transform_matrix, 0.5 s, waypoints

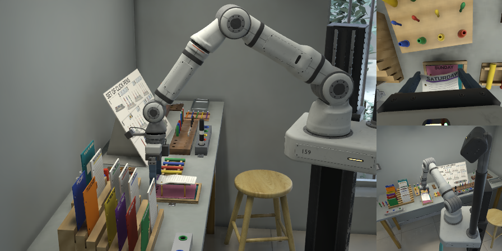R 416 -474 839, 12 5 -99, -93 -35 -13, 94. Base. Camera 1723 303 1531, -85 -43 -32, -45 89 0
matrix: 0.358 -0.926 0.118 0.416 -0.934 -0.354 0.055 -0.474 -0.009 -0.130 -0.992 0.839; gripper: 0.094
base: 0.000 0.000 0.000

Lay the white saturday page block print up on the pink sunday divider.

matrix: 0.361 -0.923 0.134 0.416 -0.931 -0.364 0.004 -0.474 0.045 -0.126 -0.991 0.829; gripper: 0.093
